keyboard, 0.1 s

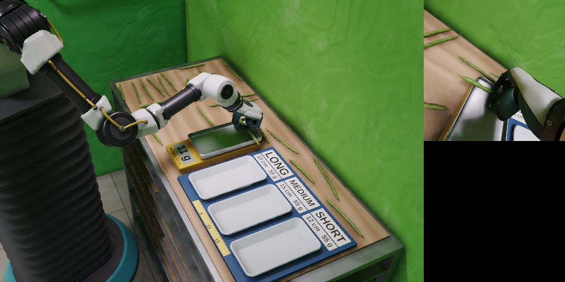R 114 914 1132, 0 100 1, 93 0 37, 0, tips 18 35 106, 19 55 108, 6 44 66, -10 41 59, -22 41 54. Base. Camera 966, 0 65 76, 100 0 0

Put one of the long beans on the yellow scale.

> thumb 0 -2 1 index 0 2 1 middle 0 -1 0
